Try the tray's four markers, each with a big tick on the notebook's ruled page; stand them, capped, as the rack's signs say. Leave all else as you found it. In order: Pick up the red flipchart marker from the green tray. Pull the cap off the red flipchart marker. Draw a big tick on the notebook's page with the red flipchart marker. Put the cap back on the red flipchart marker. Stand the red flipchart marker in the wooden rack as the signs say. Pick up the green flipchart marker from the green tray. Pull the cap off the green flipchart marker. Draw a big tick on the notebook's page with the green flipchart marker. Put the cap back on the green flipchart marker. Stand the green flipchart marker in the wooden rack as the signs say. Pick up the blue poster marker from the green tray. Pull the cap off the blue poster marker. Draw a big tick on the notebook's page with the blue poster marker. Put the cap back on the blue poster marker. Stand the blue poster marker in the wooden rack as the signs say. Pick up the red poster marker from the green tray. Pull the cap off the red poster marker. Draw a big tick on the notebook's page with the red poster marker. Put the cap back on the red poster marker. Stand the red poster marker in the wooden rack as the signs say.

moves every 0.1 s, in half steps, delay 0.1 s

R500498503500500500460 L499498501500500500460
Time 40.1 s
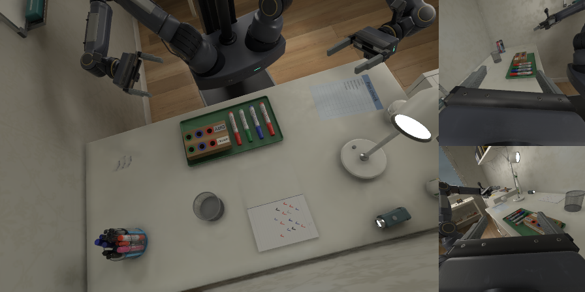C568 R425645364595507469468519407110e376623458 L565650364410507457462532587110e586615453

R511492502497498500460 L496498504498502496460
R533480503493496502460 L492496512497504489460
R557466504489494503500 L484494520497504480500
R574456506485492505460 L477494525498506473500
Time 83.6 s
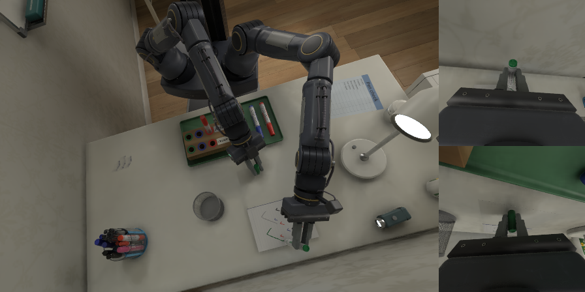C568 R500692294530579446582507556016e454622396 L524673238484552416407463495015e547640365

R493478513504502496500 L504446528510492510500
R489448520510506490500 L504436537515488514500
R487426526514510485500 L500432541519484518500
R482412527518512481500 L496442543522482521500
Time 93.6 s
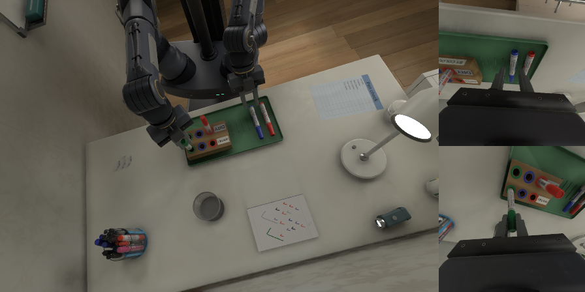C568 R448659310510599488580500559016e426605394 L498682352509591459597500523029e511594442

R504514498e511504502 L503540491
R506506497499500499500 L501532496
R497502503493500493500 L501526496e506496470
R489502512486500489500 L501522496e506498473
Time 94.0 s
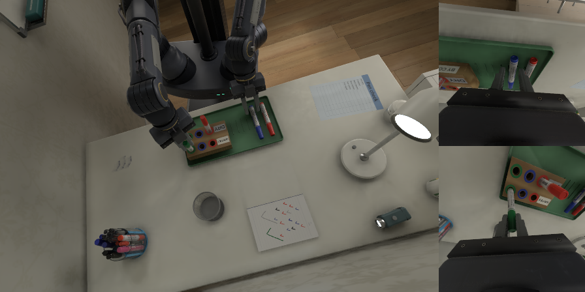C568 R448662309510598486580500560016e427604395 L499691350509591459597500523029e514593435

R485502519477500484500 L500512500
R482506522475500482500
R488504516484500488500
hold
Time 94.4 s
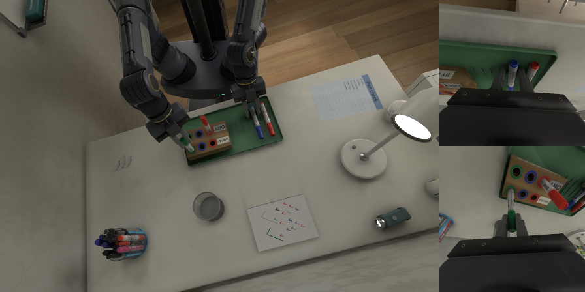C568 R445663313522593471580500560016e419597406 L499693349509591459597500523029e514593433

hold
hold
R497498503 L499498501
R499500504497500500500 L499498501500500500471
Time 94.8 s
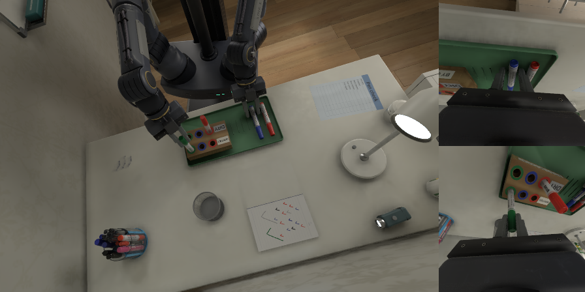C568 R445663313522593471580500560016e418597406 L499693349509591459597500523029e514593433

R496510507494500497500
R493518510491500495500
R493520507494500495500
R499516504497500497510
